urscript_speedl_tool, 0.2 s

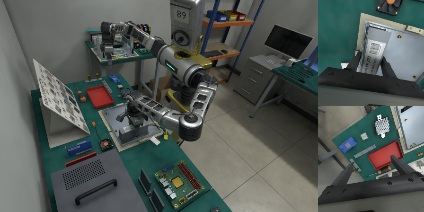R -245 557 1032, 0 100 0, 29 0 -96, 110. L -42 710 628, 1 100 0, -54 1 84, 54. Base. Camera 777, 8 64 76, 99 -13 0

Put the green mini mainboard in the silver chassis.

speedl(in_tool([0.000, 0.000, 0.000, 0.00, 0.00, 0.00]), a=5) # right
rq_move(0) # right
speedl(in_tool([0.001, 0.000, -0.010, 0.00, 0.00, 0.00]), a=5) # left
rq_move(129) # left
set_base([0.000, 0.000, 0.00])
